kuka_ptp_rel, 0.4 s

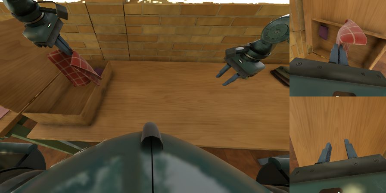R joints 114 67 -108 104 98 -82 -74, 470 -336 208, 17 8 -98, 93 32 19, 38. L joints 113 66 -90 103 91 -91 -54, 490 339 311, 37 -1 -93, -93 2 -37, 3. Torso joints 372. Base. Head 3 50. Camera 106 5 496, 64 3 -76, 5 -100 0

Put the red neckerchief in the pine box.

R: PTP_REL {A1 0.03, A2 -0.05, A3 0.01, A4 0.05, A5 -0.01, A6 -0.03, A7 0.09}
L: PTP_REL {A1 -0.03, A2 0.09, A3 0.00, A4 0.03, A5 0.00, A6 0.05, A7 -0.05}
L: GRIP(4.9)
SET_base({forward 0.0, left 16.2, turn_left 0.03})
